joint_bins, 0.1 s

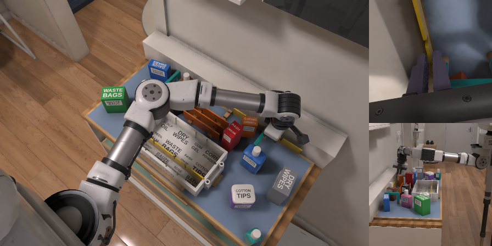R joints -21 98 95 80 92 80 30, 849 -193 68, 21 0 -98, -98 0 -21, 8. Torso joints 596. Base. Camera 319 -255 908, 38 34 -86, 64 -77 -3

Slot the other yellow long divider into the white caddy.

128 128 128 128 128 128 128 21 128 128 128 128
